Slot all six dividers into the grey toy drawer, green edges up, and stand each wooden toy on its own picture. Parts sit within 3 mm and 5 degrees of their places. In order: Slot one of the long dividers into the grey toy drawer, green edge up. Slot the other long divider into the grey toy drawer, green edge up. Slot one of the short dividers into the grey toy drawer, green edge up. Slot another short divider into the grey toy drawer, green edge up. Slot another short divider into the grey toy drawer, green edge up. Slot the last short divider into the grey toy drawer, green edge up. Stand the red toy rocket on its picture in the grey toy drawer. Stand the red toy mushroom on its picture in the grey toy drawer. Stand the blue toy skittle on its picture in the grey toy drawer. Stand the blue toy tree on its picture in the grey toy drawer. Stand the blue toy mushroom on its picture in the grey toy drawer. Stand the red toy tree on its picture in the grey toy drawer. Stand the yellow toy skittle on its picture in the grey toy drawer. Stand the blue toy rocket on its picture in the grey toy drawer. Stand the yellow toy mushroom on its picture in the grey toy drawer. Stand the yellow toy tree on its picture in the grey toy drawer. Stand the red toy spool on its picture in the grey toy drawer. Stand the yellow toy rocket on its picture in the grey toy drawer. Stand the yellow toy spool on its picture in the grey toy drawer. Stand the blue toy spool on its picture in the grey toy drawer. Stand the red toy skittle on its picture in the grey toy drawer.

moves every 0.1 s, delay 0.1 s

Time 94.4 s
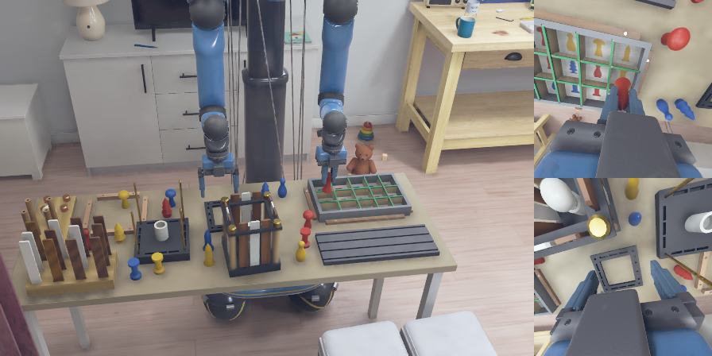C537 R468771593502600490401500486094e457744672 L563782627499600500401499486020e562744705

L551504508
L552504508
L552504508
L548504508
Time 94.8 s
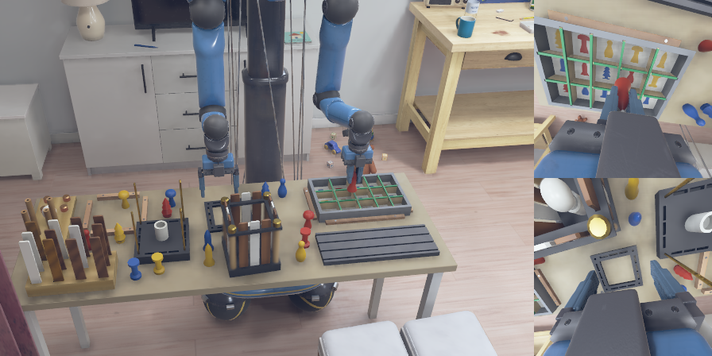C537 R468771593502600490401500486094e457744672 L582783631499600500401499486020e559744704

L542504507
L534503505
L523501503
L513501502
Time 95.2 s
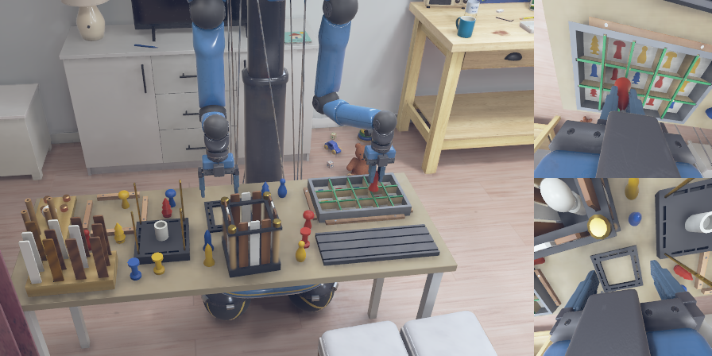C537 R468771593502600490401500486094e457744672 L601785634500600500401500486020e559744699

L507501500
hold
hold
hold
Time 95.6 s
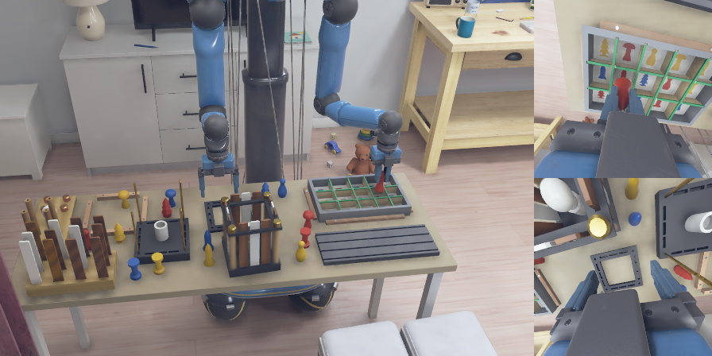C537 R468771593502600490401500486094e457744672 L604785634500600500401500486020e559744698

L500505500
L500511500
L499517500
L499520500
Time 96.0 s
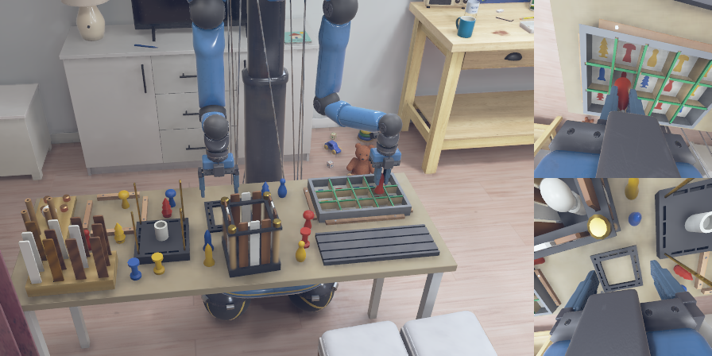C537 R468771593502600490401500486094e457744672 L604789634500600500401500486020e559744698

L500519500
L500516500
L500510500
L500504500
